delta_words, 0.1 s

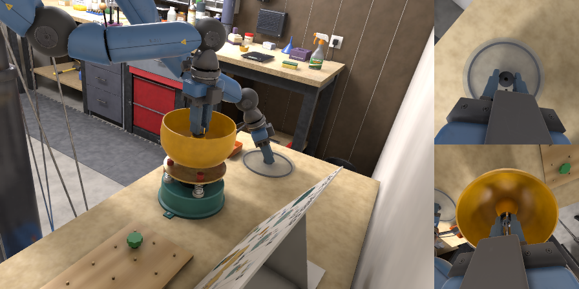R -1 351 746, 0 100 0, -71 0 -71, 19. L 249 542 978, 50 87 -3, -5 0 -100, 33. Camera 572, 6 47 88, 99 -12 0

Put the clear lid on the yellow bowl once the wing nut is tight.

R left 1 cw 27 close 19 L right 0 tipaway 0 close 33
